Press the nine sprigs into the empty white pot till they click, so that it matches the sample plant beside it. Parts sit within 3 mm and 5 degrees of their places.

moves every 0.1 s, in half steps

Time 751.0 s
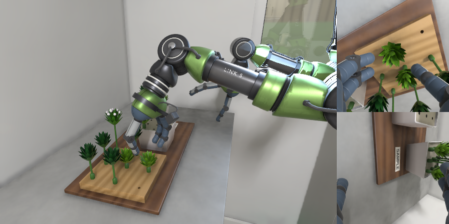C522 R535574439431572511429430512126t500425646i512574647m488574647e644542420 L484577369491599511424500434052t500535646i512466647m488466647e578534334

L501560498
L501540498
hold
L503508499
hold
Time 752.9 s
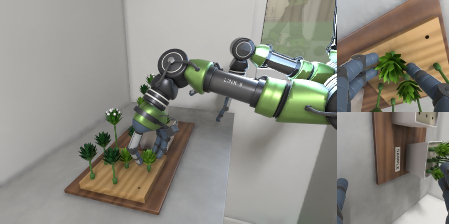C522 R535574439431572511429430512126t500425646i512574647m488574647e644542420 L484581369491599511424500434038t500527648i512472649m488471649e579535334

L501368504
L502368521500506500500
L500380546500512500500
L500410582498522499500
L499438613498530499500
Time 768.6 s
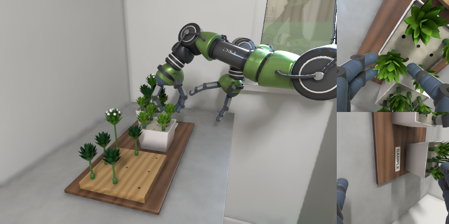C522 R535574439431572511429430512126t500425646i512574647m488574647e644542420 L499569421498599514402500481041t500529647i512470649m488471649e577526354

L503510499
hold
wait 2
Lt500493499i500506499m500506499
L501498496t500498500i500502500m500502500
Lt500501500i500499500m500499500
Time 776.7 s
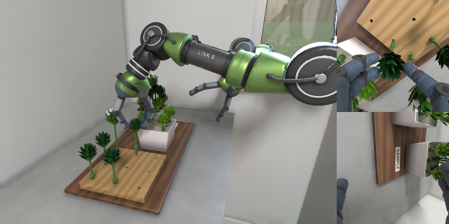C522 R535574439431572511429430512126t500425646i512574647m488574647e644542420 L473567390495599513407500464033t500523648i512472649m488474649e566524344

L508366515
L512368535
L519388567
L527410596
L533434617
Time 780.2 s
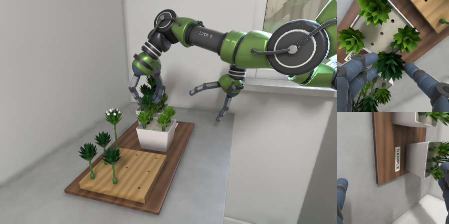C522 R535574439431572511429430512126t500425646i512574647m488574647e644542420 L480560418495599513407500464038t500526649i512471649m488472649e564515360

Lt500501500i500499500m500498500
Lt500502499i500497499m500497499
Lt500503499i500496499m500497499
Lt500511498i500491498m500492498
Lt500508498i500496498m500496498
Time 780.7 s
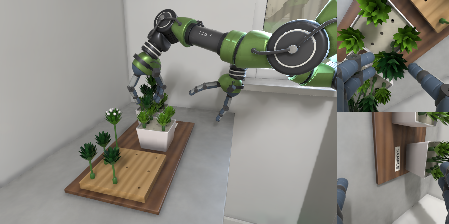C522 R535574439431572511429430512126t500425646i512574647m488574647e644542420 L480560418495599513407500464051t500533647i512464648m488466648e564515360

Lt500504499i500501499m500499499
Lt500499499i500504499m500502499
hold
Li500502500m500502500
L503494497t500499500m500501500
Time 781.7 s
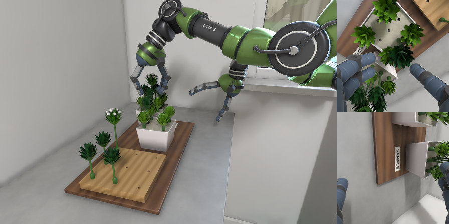C522 R535574439431572511429430512126t500425646i512574647m488574647e644542420 L485552419495599513407500464049t500533646i512468647m488467647e566515360

L536498511
L518512503
L506522500
L505528497
L509536499
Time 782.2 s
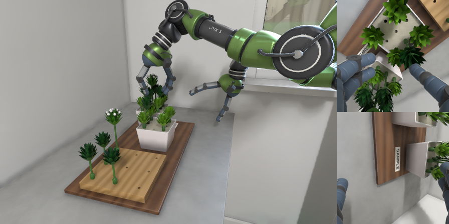C522 R535574439431572511429430512126t500425646i512574647m488574647e644542420 L488553420494599513407499464048t500532645i512468647m488468647e568517360

L511546499
L511554499
L509554499
hold
Lt500500502
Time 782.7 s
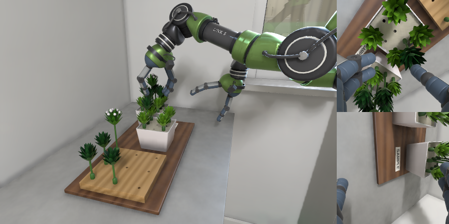C522 R536573439431571512430430512126t500425646i512574647m488574647e644542420 L488554421489599513407494464049t500534644i512468647m488468647e569518360

hold
Lt500499503
hold
L508544496t500499504
L502518494
L495490490
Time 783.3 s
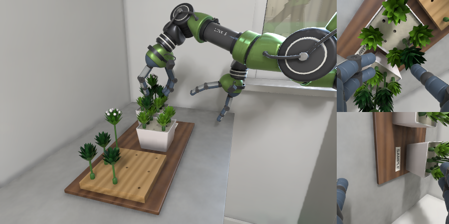C522 R536574439431571512430430512126t500425646i512574647m488574647e644542420 L489554421489599512407494464050t500535646i512468647m488467647e570518360

L487478473
L477474451502502488500t500498502
L468482419t500499501
L462496392501504496500t500500499
L459512376503506499500t500501498
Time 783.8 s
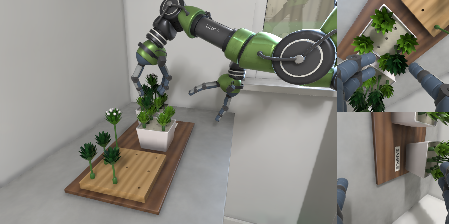C522 R535574439431572511429430512126t500425646i512574647m488574647e644542420 L484552411495599513406500465047t500532648i512468647m488468647e567519356

L454522371t500501498
L452526370500506500500
L452528370
L453530368500506500500
L453528368
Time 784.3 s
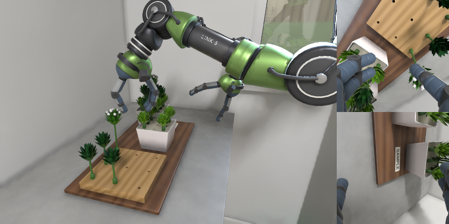C522 R535574439431572511429430512126t500425646i512574647m488574647e644542420 L474556386496599513405500468048t500533646i512468647m488468647e566525343

L453528368500506500500
L454526371
L457524382499504502500
L464522399499504502500
L477514432
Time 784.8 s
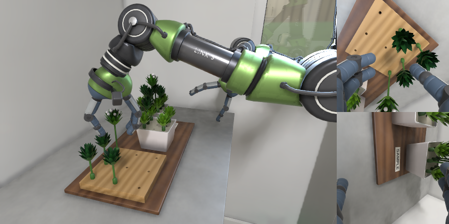C522 R535574439431572511429430512126t500425646i512574647m488574647e644542420 L465562362496599513404500472048t500533646i512468647m488468647e564527332

L488506463
hold
hold
hold
hold
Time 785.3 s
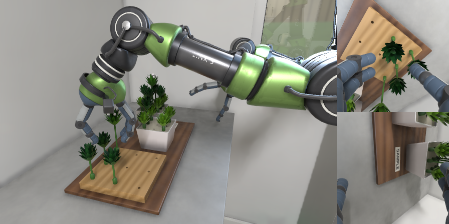C522 R535574439431572511429430512126t500425646i512574647m488574647e644542420 L463563358496599513404500472048t500533646i512468647m488468647e563527330

hold
hold
L501500503
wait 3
L503498499
hold
hold
L503526499t500502500i500499500m500499500
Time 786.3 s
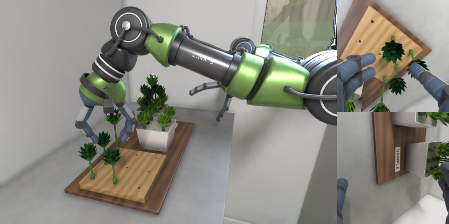C522 R535574439431572511429430512126t500425646i512574647m488574647e644542420 L463563358496599513404500472048t500533646i512468647m488467647e563527330

L503552499
L503568499
L503562499
L503542499
hold
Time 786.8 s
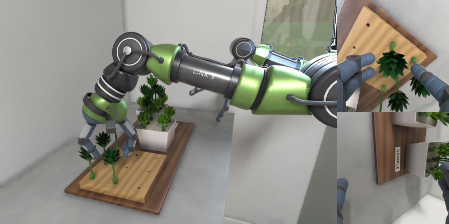C522 R535574439431572511429430512126t500425646i512574647m488574647e644542420 L463574358496599513404500472051t500535646i512467647m488467647e565528330

hold
hold
hold
Lt500490500i500507500m500507500
Lt500492501i500504502m500505502
Lt500492501i500504502m500505502
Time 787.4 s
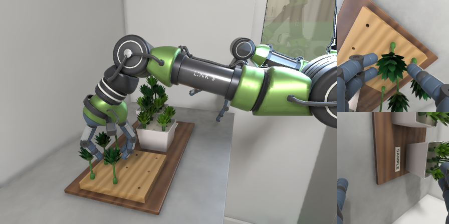C522 R535574439431572511429430512126t500425646i512574647m488574647e644542420 L463574358496599513404500472041t500528646i512470648m488471648e565528330

Lt500492501i500504502m500506501
Lt500492500i500506501m500508499
Lt500491499i500507500m500509498
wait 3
L503468499
L503438503
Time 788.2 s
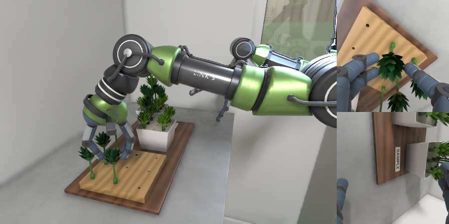C522 R535574439431572511429430512126t500425646i512574647m488574647e644542420 L464574358496599513404500472035t500525648i512472649m488473648e565528330

L513412525
L526410552500502500500
L540426581500504500500
L550444603500506500500
L556460618500508500500
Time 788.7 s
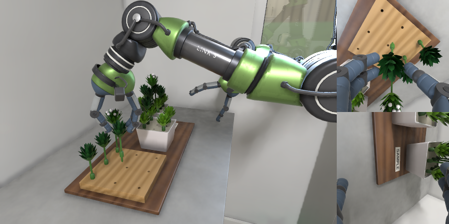C522 R535574439431572512429430512126t500425646i512574647m488574647e644542420 L468559368496599513403499474034t500524648i512473649m488474648e565527334

L558466623
L560470625501506498500
L560470625501506498500
L560470623501508498500
L558472618
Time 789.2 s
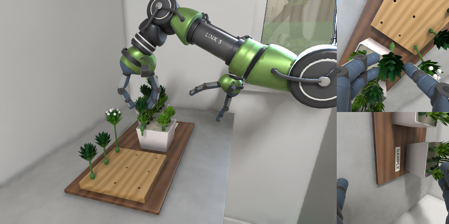C522 R535574439431572511429430512126t500425646i512574647m488574647e644542420 L479553392497599513402500478034t500524648i512473649m488474648e567525345

L547484598502506501500
L536500572
L523508541
hold
L505500506
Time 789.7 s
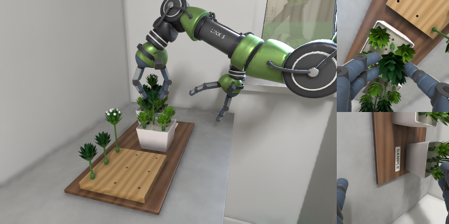C522 R535574439431572511429430512126t500425646i512574647m488574647e644542420 L486552407497599514402500481035t500525648i512473649m488474648e569523351

hold
hold
hold
L501510496496500499500
L500520494492500498500
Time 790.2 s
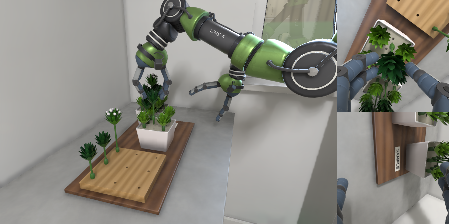C522 R535574439431572511429430512126t500425646i512574647m488574647e644542420 L486553407498599513402500481037t500526648i512471650m488472648e569523351

L500528494
L501530496
L501530496
L503528497
L503520497
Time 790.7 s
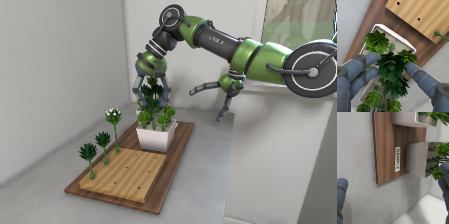C522 R535574439431572511429430512126t500425646i512574647m488574647e644542420 L486559406498599510402500481037t500526648i512471650m488472648e569523351

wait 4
Lt500494499i500504499m500506499
Lt500498500i500501500m500502500
Lt500501500i500499500m500499500
Lt500502500i500498500m500498500
Lt500503499i500497499m500497499
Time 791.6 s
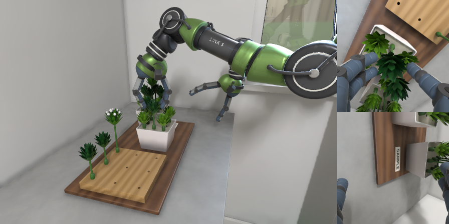C522 R535574439431572511429430512126t500425646i512574647m488574647e644542420 L486560406498599511402500481041t500528648i512469650m488470649e570524351

Lt500504499i500496499m500496499
Lt500509498i500494498m500492499
Lt500506498i500497498m500496499
Lt500502498i500500498m500500499
Li500502499m500503499
L501494498t500498500
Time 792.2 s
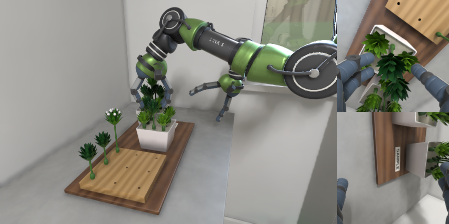C522 R535574439431572511429430512126t500425646i512574647m488574647e644542420 L486560406498599511402500481051t500535646i512466647m488466647e570524351

L503472499t500499500i500502500
L508448500
L535444509
L562458515
L560482514
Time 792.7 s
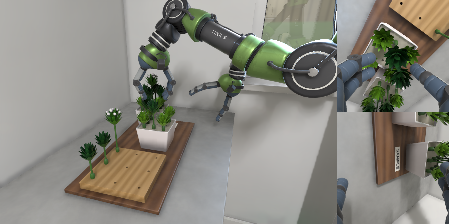C522 R535574439431572511429430512126t500425646i512574647m488574647e644542420 L489553407498599511402500481049t500534646i512468647m488467647e571524352

L541498509
L518512501
L509522499
L505530497
L507536498
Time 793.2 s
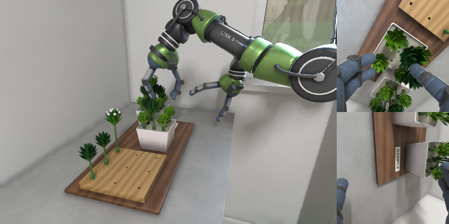C522 R535574439431572511429430512126t500425646i512574647m488574647e644542420 L494553409497599511402499481048t500533645i512468647m488467647e574526351

L509546499
L511554499
L511554499
Lt500500502
Lt500499503
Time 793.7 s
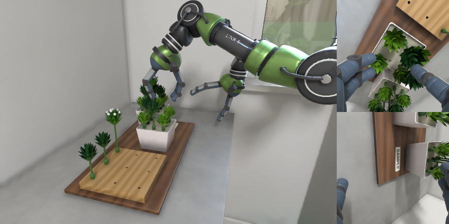C522 R536573439431571512430430512126t500425646i512574647m488574647e644542420 L494555409492599511402494480050t500534644i512468647m488467647e575527351

hold
hold
L501518496t500498504
L494490492
L481478481500502485500t500497503
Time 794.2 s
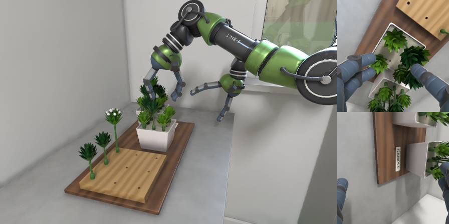C522 R536574439431572511430430512126t500425646i512574647m488574647e644542420 L494554409494599510402496481049t500534647i512468647m488467647e574526351

L463474465
L441484440502504492500
L426496421t500501499
L416512407503506499500t500501498
L411522403
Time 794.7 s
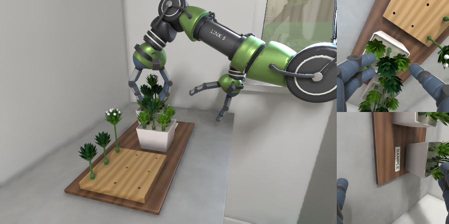C522 R535574439431572511429430512126t500425646i512574647m488574647e644542420 L483552398498599511401500483048t500532647i512468647m488467647e568524348

L407526402502506501500t500501499
L405528402
L405526402504506501500
L407526402
L407526402503506503500
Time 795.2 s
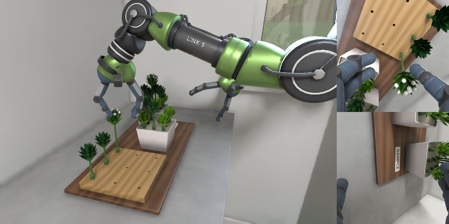C522 R535574439431572511429430512126t500425646i512574647m488574647e644542420 L465558380499599512401501486049t500533646i512468647m488467647e559521340

L408526405
L416524413501504503500
L429520426501504503500
L455512450
L477506472
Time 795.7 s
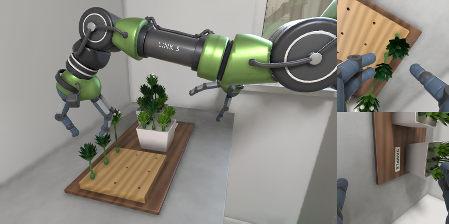C522 R535574439431572511429430512126t500425646i512574647m488574647e644542420 L449563364499599513401500489049t500533646i512468647m488467647e550514334

hold
hold
hold
hold
L503528499t500501500i500499500m500499500
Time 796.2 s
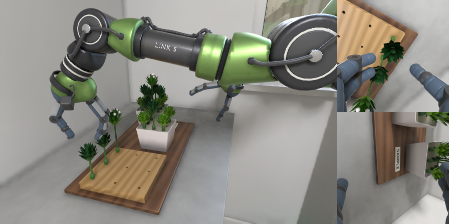C522 R535574439431572511429430512126t500425646i512574647m488574647e644542420 L447563363498599513401500490049t500533646i512468647m488467647e549514333

L503554499
L504568499
L503560499t500501500
L503540499
hold
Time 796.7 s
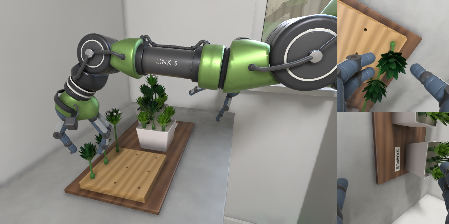C522 R535574439431572511429430512126t500425646i512574647m488574647e644542420 L448574363499599513401500490050t500534646i512467647m488467647e549514333

hold
hold
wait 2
Lt500493501i500506501m500505501
Li500505501
Lt500492501i500505501m500505501
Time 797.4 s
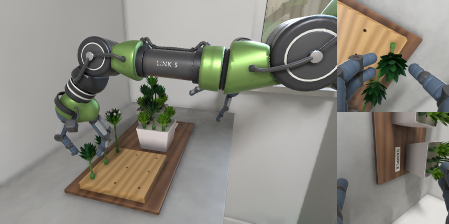C522 R535574439431572511429430512126t500425646i512574647m488574647e644542420 L448574363498599513401500490043t500530646i512470648m488470647e549514333

Lt500491500i500506500m500506501
Lt500491500i500507500m500506500
Lt500490499m500507500
Li500507499m500508499
Li500507499
Lt500493499
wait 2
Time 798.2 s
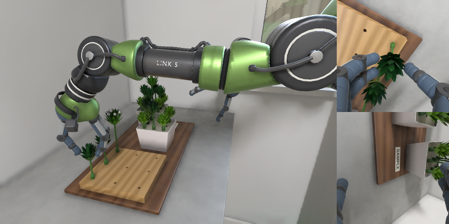C522 R535574439431572511429430512126t500425646i512574647m488574647e644542420 L447574363498599513401500490034t500525648i512473649m488473649e549514333

hold
L503464499
L503426499
L502382501
L504360501
L512352514500502500500
